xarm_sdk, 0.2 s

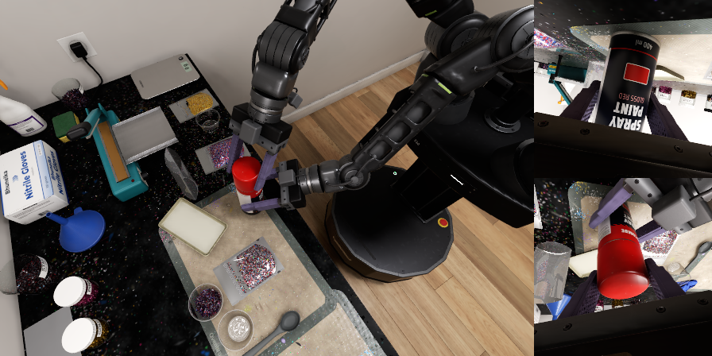R 654 -184 178, 46 20 -87, -40 92 0, 65. L 656 -190 74, 81 -45 -37, 49 87 0, 65. Camera 751 80 672, -24 -42 -88, -86 51 -1
right.set_servo_cartesian([654.2, -184.0, 177.8, -179.8, 30.1, -156.2])
right.set_gripper_position(501)
left.set_servo_cartesian([655.9, -189.9, 74.0, -179.5, 68.3, 151.4])
left.set_gripper_position(502)

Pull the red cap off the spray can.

right.set_servo_cartesian([654.0, -184.3, 181.7, -179.8, 30.1, -156.1])
right.set_gripper_position(425)
left.set_servo_cartesian([655.8, -189.7, 73.8, -179.8, 68.3, 151.1])
left.set_gripper_position(427)
